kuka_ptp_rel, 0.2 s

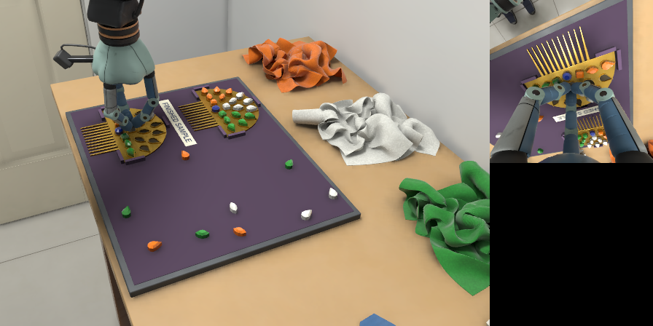R joints -36 41 89 -8 43 2, 429 330 839, 0 0 -100, 78 63 0, 2, tips 0 -10 146, 7 4 146, -8 4 146. Torso joints 251. Base. Camera 278 -388 1335, 36 69 -63, 90 -43 3

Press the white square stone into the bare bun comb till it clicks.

PTP_REL {A1 0.05, A2 0.69, A3 -0.15, A4 -0.07, A5 -0.51, A6 0.05}
GRIP(1.9)
SET_thumb({thumb_x 0.0, thumb_y -1.6, thumb_z -0.8})
SET_index({index_x -1.0, index_y -0.3, index_z -0.7})
SET_middle({middle_x 1.1, middle_y -0.3, middle_z -0.5})
